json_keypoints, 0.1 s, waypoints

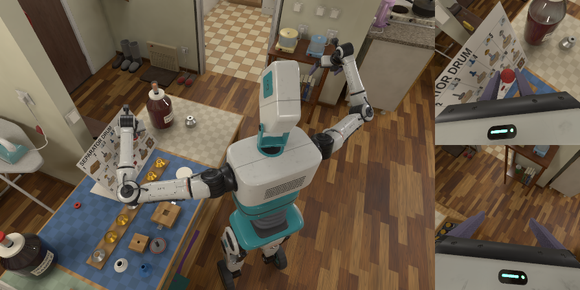R 508 -588 345, 49 -18 -85, -35 -94 0, 128. L 550 485 230, 52 2 -85, 3 -100 0, 41. Camera -459 420 1269, 59 -23 -77, -37 -93 0
{"right": {"points": [449.7, -566.0, 447.0, 534.3, -518.6, 344.7, 482.4, -657.2, 344.6]}, "left": {"points": [487.1, 483.1, 332.7, 550.5, 454.6, 230.2, 548.7, 515.4, 230.3]}}

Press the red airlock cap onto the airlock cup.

{"right": {"points": [381.1, -613.5, 447.0, 470.5, -576.4, 344.6, 402.7, -707.9, 344.6]}, "left": {"points": [537.8, 424.4, 332.9, 598.2, 393.7, 230.6, 602.7, 444.3, 230.7]}}
